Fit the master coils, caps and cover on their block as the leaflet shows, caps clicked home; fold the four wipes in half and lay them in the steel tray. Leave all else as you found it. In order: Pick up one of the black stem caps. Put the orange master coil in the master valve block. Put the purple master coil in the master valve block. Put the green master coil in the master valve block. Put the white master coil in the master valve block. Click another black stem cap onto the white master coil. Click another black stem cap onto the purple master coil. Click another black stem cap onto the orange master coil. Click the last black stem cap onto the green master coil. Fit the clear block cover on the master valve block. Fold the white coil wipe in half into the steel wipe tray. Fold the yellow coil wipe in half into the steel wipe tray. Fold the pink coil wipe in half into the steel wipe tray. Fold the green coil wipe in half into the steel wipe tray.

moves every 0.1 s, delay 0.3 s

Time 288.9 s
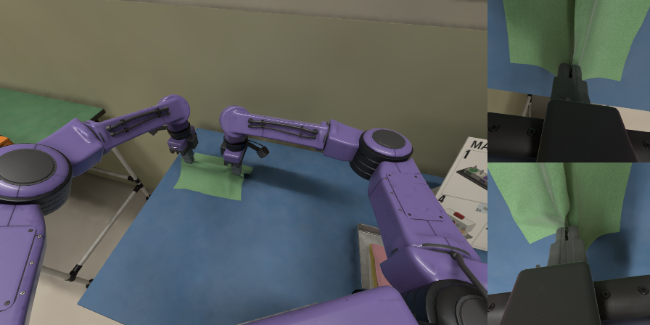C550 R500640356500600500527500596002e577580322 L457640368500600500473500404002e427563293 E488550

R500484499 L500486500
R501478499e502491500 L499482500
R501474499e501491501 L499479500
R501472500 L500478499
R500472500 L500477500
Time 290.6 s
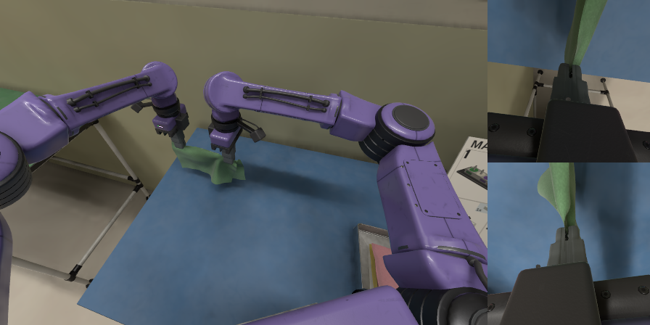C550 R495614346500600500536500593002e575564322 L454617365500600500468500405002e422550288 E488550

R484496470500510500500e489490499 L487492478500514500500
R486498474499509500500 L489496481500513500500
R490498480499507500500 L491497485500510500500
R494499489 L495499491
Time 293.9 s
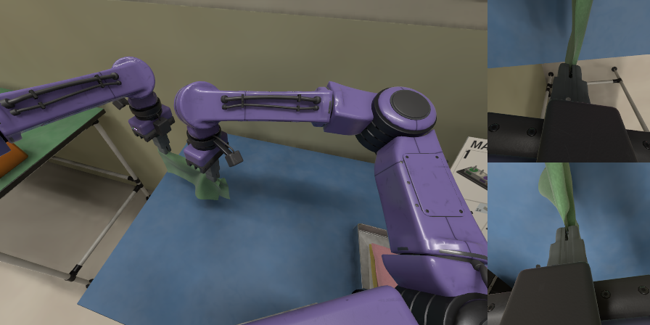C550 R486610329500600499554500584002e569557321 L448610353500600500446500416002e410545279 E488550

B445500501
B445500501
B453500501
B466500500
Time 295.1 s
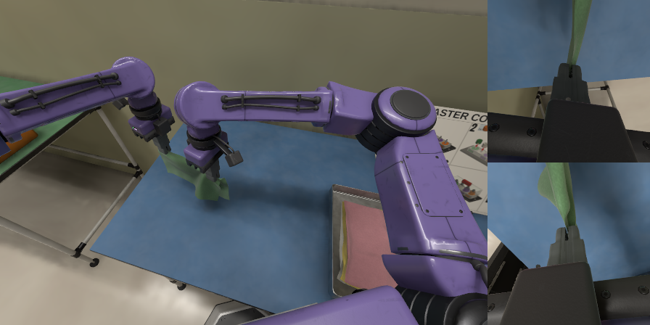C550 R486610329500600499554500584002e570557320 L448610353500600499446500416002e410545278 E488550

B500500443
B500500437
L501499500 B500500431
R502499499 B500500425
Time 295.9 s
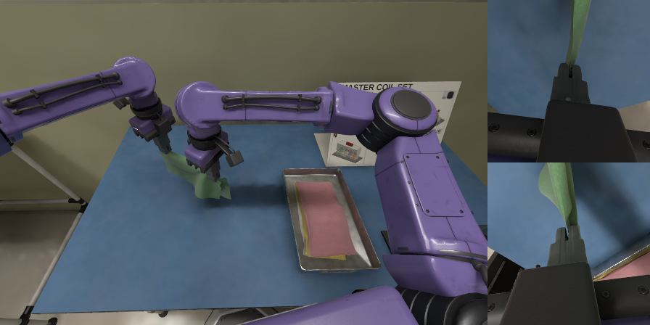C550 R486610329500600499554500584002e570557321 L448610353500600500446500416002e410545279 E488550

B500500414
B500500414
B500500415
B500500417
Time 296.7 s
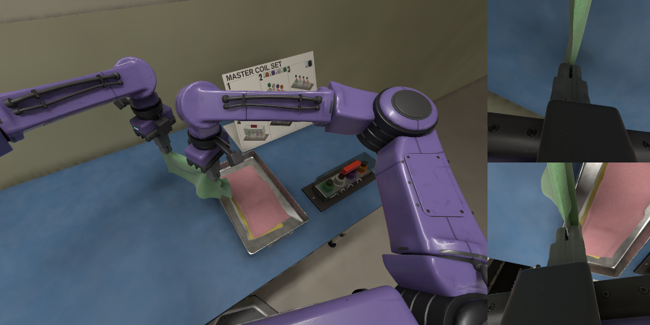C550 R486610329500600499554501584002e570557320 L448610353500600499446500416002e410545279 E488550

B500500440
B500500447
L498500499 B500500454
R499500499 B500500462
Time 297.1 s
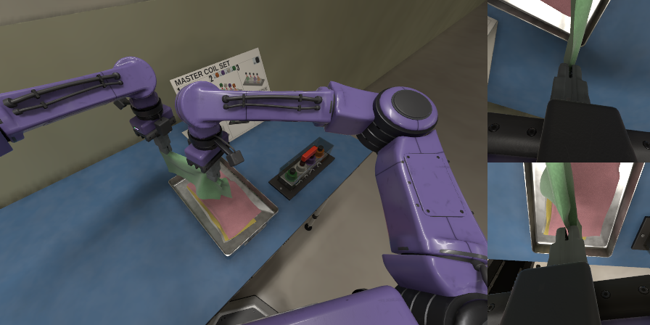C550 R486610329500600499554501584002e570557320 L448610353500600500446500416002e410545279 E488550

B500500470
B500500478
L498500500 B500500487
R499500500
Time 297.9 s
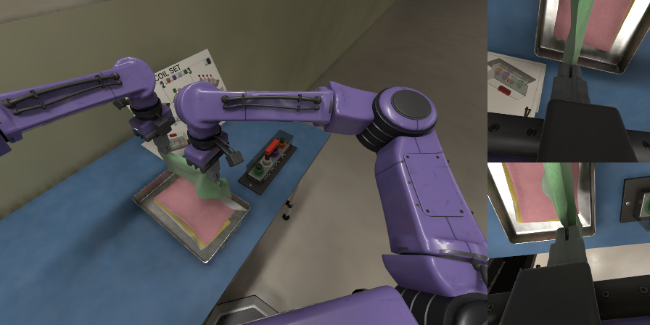C550 R486610329500600499554500584002e569557320 L448610353500600500446500416002e410545279 E488550

hold
hold
hold
hold
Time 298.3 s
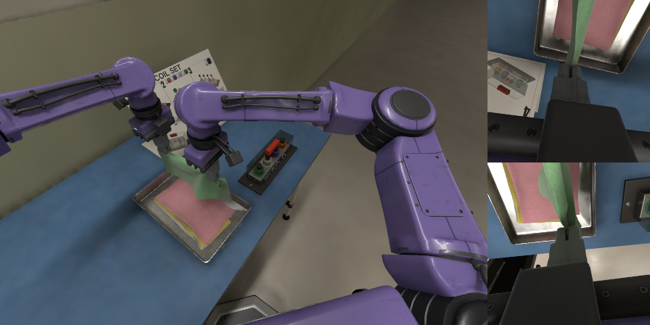C550 R486610329500600499554500584002e569557320 L448610353500600500446500416002e410545279 E488550

R500500500
hold
hold
hold
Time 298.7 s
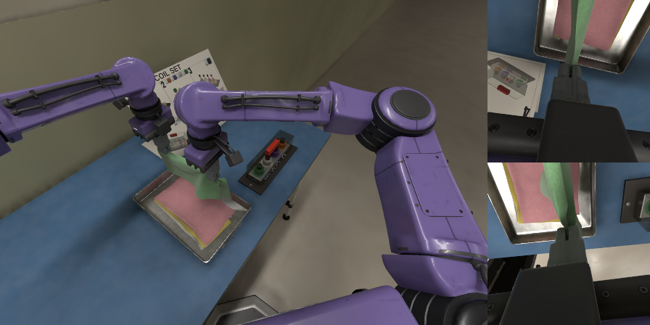C550 R486610329500600499554500584002e569557321 L448610353500600500446500416002e410545279 E488550

hold
hold
hold
hold
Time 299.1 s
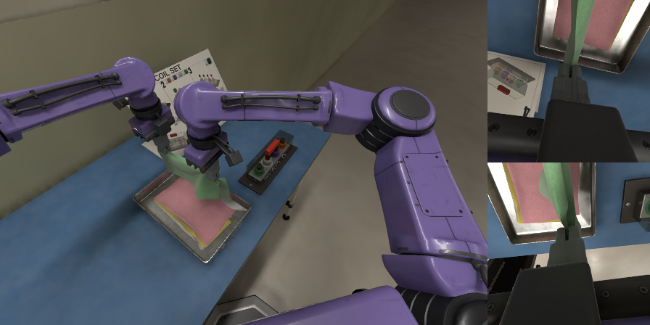C550 R486610329500600499554500584002e569557320 L448610353500600500446500416002e410545279 E488550

hold
hold
hold
hold
R500500499 L500500499
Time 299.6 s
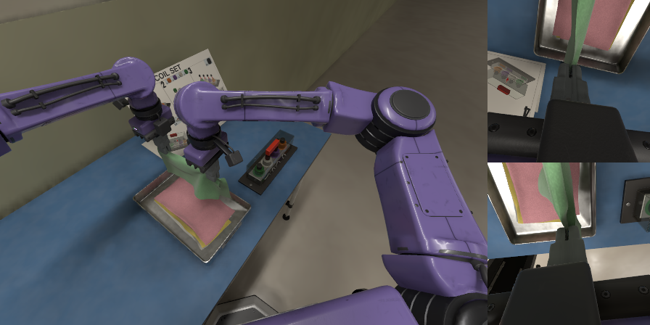C550 R486610329500600499554500584002e569557321 L448610353500600500446500416002e410545279 E488550

R498500495 L498500495
R496501490500501500500 L495501490500501500500
R491501481 L491501482
R488502474500502500500 L487502475500502500500
R485502469500502500500e486495499 L485502471500503500500
R485503468500503500500e485496499 L484503469500503500500
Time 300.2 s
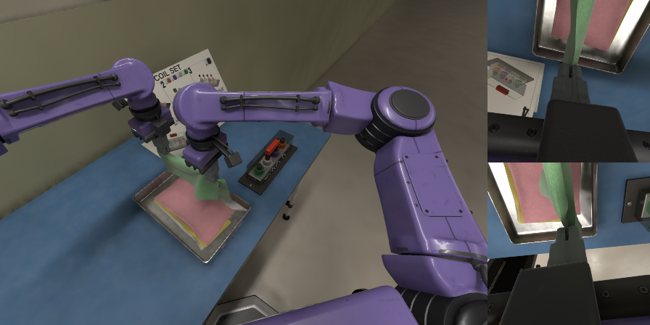C550 R485610328500600499554500584002e569556320 L447610352500600500446500416002e409544278 E488550

R484503468500503500500e483495498 L484504470500503500500
R485504469e484496498 L485506471500503500500
R487506472500502500500 L488508475
R490508476 L490510480
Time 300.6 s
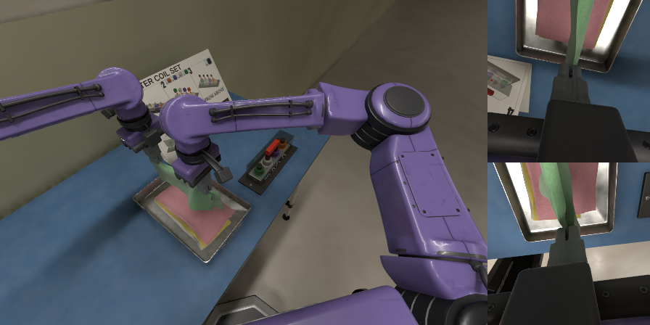C550 R481611319500600500556500583002e565555320 L443611343500600500444500417002e401543271 E488550

R492511481 L493512484
R494513485 L495514488499500500500
R496515488 L496514491
R498515490 L497515493
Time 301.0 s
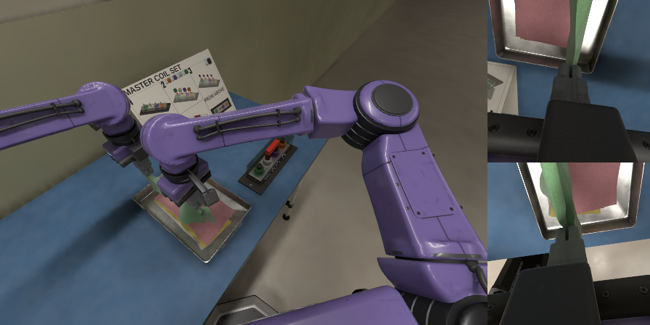C550 R476613309500600500558500582002e560553319 L439614334500600501442501419002e395544265 E488550

R499516493498500501500e498511503 L499515496498500501500
R501516496497500502500e503516505 L501516499497500503500
R503517502496500503500 L503516504496500504500
R506517507496500503500 L505516508496500504500
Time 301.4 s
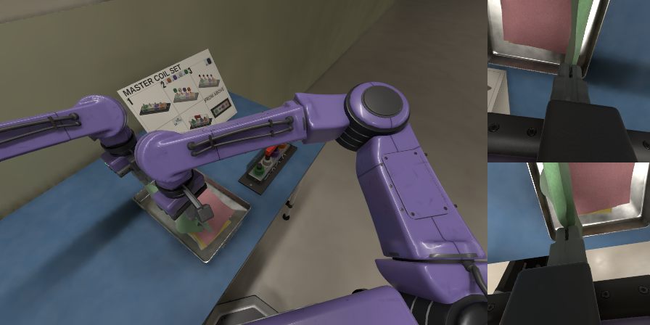C550 R474618305500600500558500581002e557554319 L437618331501600500442500419002e392545262 E488550

R508516510495500503500 L507515510495500504500e515506521
R509514510494500504500 L508514512495500504500
R510513511494500504500 L509513513495500505500
R511513513494500505500 L509513514495500505500
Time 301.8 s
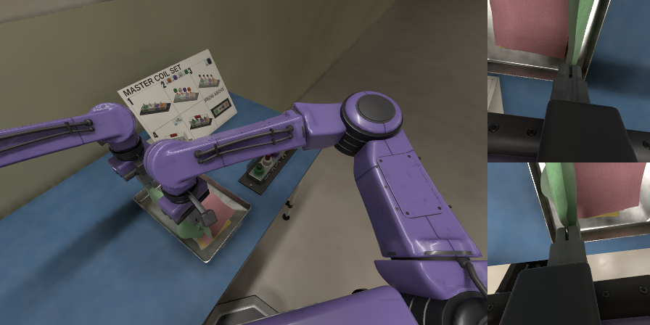C550 R475623305497600497558504581002e558559321 L438623331497600495442495419002e395546266 E488550

R511514514493500504500 L510513514494500505500
R511514514493500504500 L509514514494500505500
R511515514494500504500 L509514514495500504500
R511515514494500504500e521520500 L509514513495501504500
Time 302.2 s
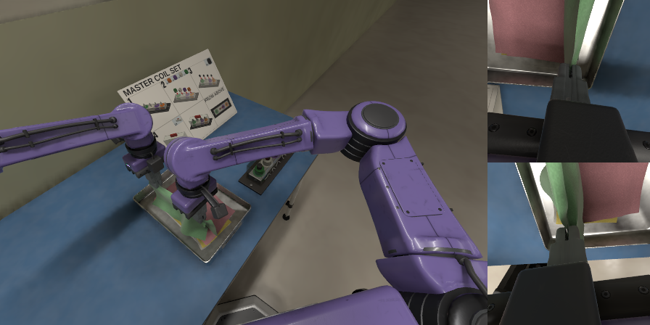C550 R478628308493599490558512581002e565565322 L441628335493599489442487419002e401548274 E488550

R511515514494500504500e519522500 L509514513495501504500
R511515513494500504500 L509514513495501504500
R511515513494500504500 L509514513495500504500
R511516513495500504500 L509515513496500504500
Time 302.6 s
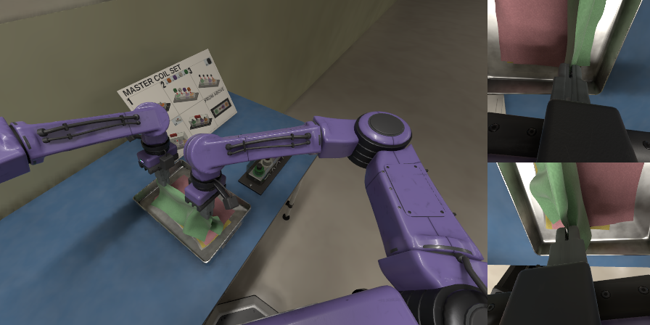C550 R481632313488598483557521580002e571571323 L444632339488598482443479421002e409551282 E488550

R510515513495500503500 L509514512496500504500
R510514513495500503500 L508514512496500504500
R510514512495500503500 L508513512496500504500
R510514511496500503500 L508513511497500503500
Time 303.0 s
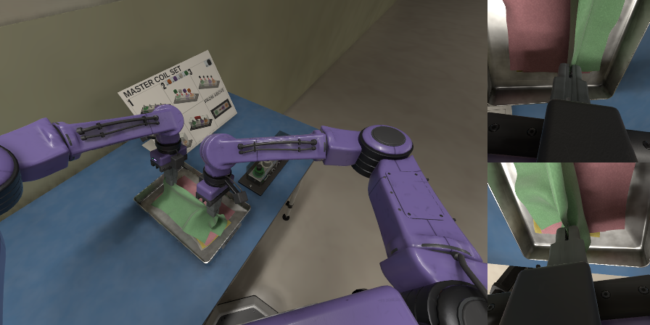C550 R484638317483596477556529578002e576579322 L447638344484596476444471422002e418556288 E488550

R510514511497500502500 L508512511498500503500
R509513511497500502500e509514497 L507512510498500502500
R509512510 L506511510
R508511510 L506511509
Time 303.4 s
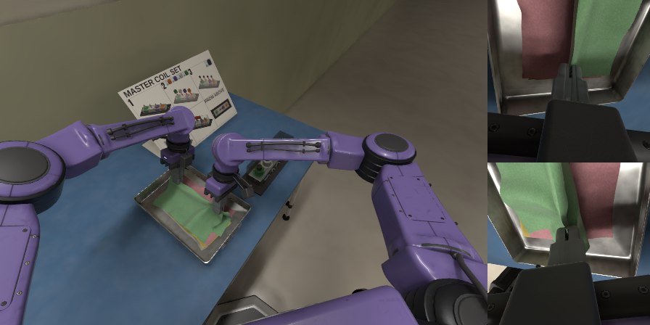C550 R487643321480594472554535576002e580583322 L450643348480594471445465424002e427562293 E488550

R507509508 L505507508
R506507506 L504506506
R504504504
hold
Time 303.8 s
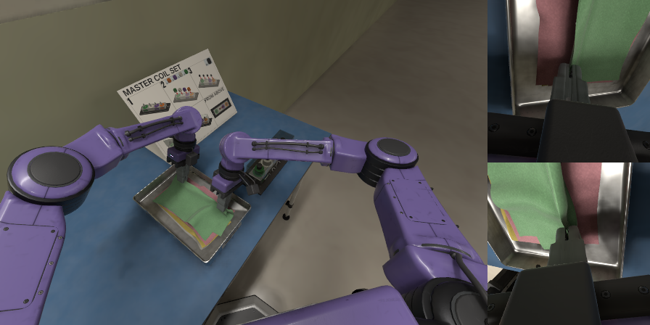C550 R489646325478593469554538575002e582585321 L452646351479593469446463425002e433567295 E488550

hold
hold
R502500501501500499500 L499500500501500500500
R503500502502499498500 L499500500502499499500
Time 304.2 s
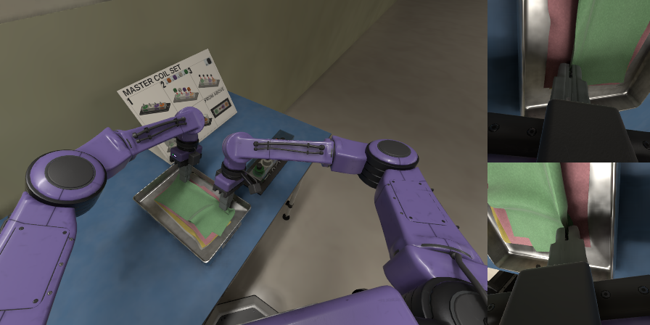C550 R490647326478593469554538575002e583586321 L454647353479593469446463425002e435569296 E488550

R504500504504497497500 L499499500504498498500
R504500505506496496500 L499499500505497497500
R505500506507495495500 L499499500506496496500
R505499506507495495500 L500499500507495496500
R506499507506495495500 L500499500507495496500
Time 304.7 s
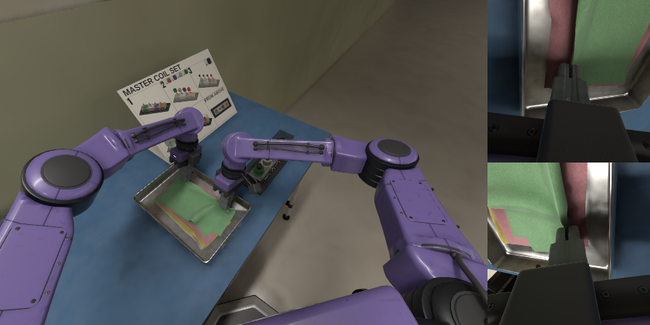C550 R491647327479593471554535577002e582585321 L454647353480593471446464424002e434569295 E488550

R505499507506495496500 L500499500507495496500
R505500507506495496500 L500498500506495496500
R505500506505495496500 L499499500506495496500
R504500505504496497500 L499499500505496497500
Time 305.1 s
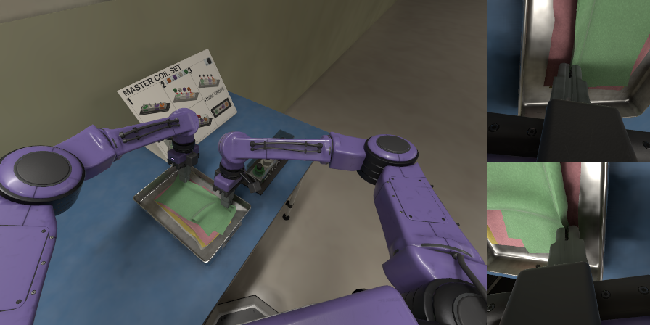C550 R492647329485596478551527582002e581583321 L454647353485596477449472419002e429565294 E488550

R503499504503497498500 L499499500504497498500
L500499500503498499500
R502500501501499499500
hold
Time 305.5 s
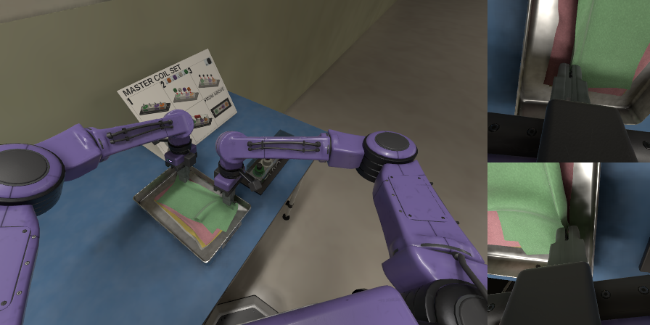C550 R493647331490598483547520586002e580581322 L454647353491598482452480414002e424562292 E488550

hold
hold
R500498499 L499497500
R499495498501501499500 L498495499501501500500e493499497
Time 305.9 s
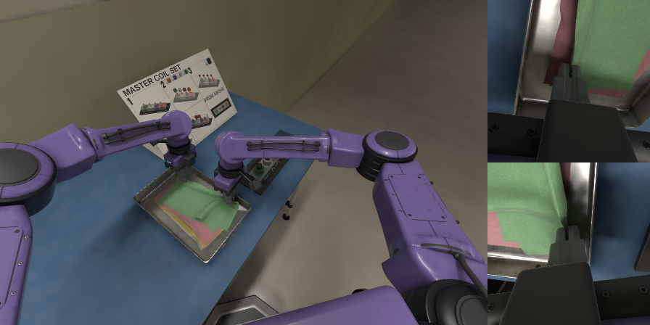C550 R494647332492598484546518587002e579581322 L454647353492598484454483413002e423562291 E488550

R498491496502501499500 L497490498502501499500
R497488494503502498500e497493501 L497487496503502498500
R496486492503502498500e496491501 L496484496504502498500
R495485491503502498500e496491501 L496483495504502498500
R495483491503502498500 L495481494504502498500
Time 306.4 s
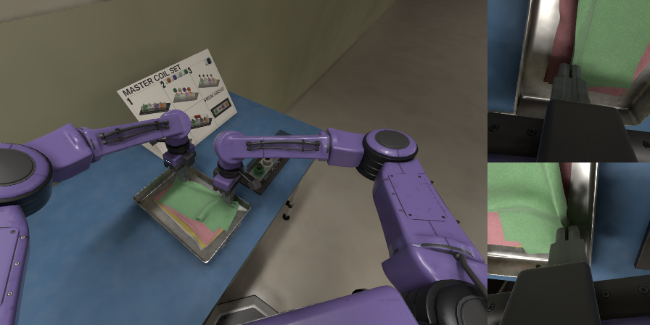C550 R493646331492599485547517587002e579580322 L453646352492599485453483413002e421561291 E488550

R494482489503502498500 L494481493504503498500
R493481488503503497500 L493480491504503498500
R492480487504503497500 L493479491504503498500
R492480488504503497500 L493478491504503498500
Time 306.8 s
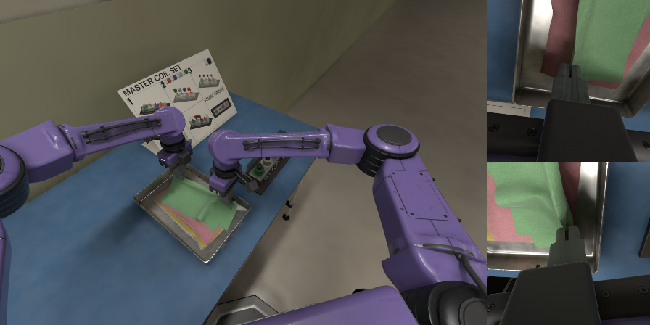C550 R492641329494599490549512586002e578577322 L452640351495599490451488414002e416557288 E488550

R493480488503503497500e490484500 L494478493504503498500
R495479490503503498500e492484499 L496477495503503498500
R496478492503503498500e493486499 L498476498502503498500
R498476495502503498500 L500476501502503499500
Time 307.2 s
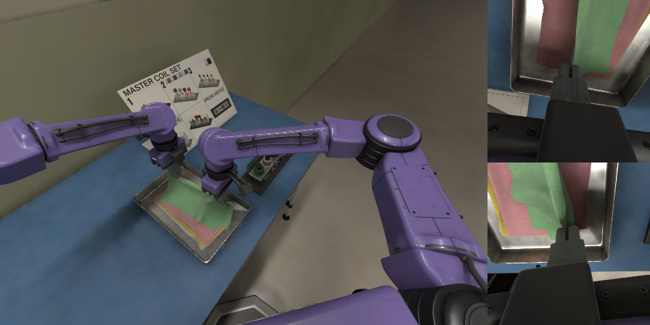C550 R489635325496600494552507585002e575571323 L450634348497600494448494415002e411552283 E488550

R499475497502503498500 L502475503502503499500
R501475500501503498500 L503477505502503499500
R502476502501503498500 L504477506502503499500
R504478504 L505479508
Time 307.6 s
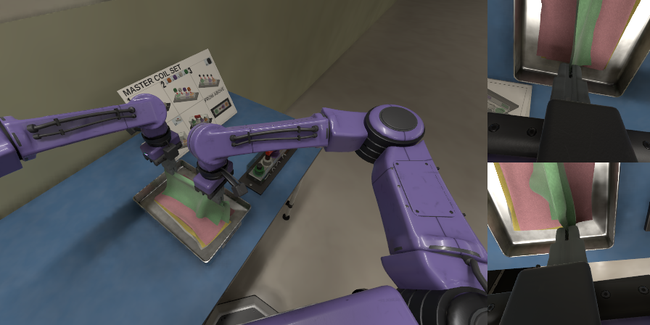C550 R488627322498600498555503583002e572565322 L450626347499600497445497417002e408548280 E488550

R506480506 L506481509
R508483508500501500500e506495498 L507484510
R508485510 L507486511
R508488509 L506488510
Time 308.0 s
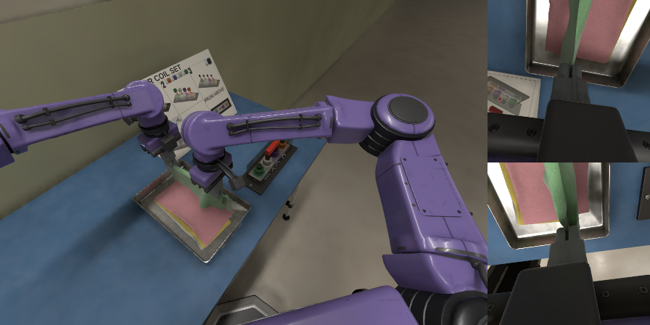C550 R488619323500600500558500582002e572559321 L451619349500600499442499419002e409546279 E488550

R506491508 L505491508
hold
hold
hold
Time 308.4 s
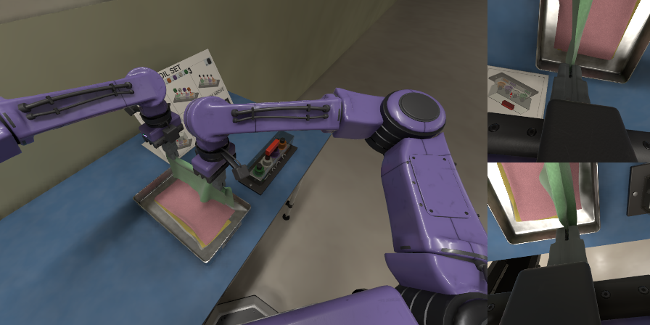C550 R490614326499600500558501581002e574558320 L453614352500600499442499419002e412545280 E488550

R501500500
hold
hold
hold
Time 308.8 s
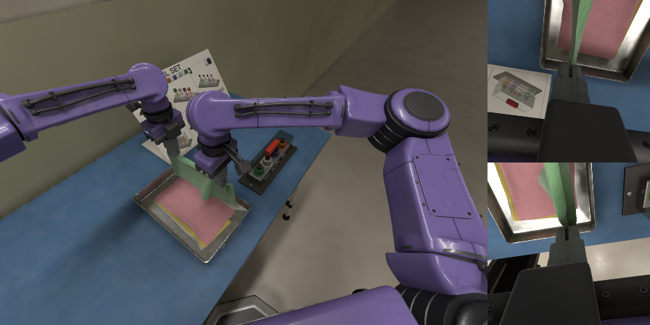C550 R491613327500600500558500581002e575557320 L454613353500600499442499419002e413545281 E488550

hold
hold
hold
hold
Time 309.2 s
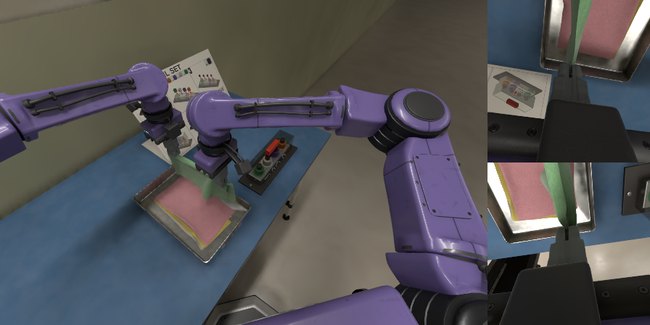C550 R491613327499600500558500581002e575557320 L454613353500600499442499419002e413545281 E488550

hold
hold
hold
hold
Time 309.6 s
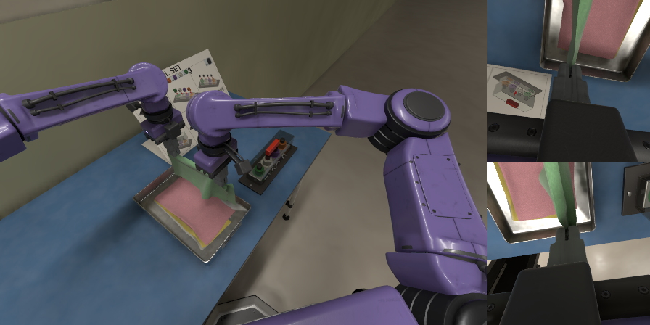C550 R491613327500600500558500581002e575557320 L454613353500600499442500419002e413545281 E488550

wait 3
R501500499
R503502500 L502501501
R506504500 L504503501
R510507501 L509506502
R513509501 L512509502e505506506
R514511502 L513510502
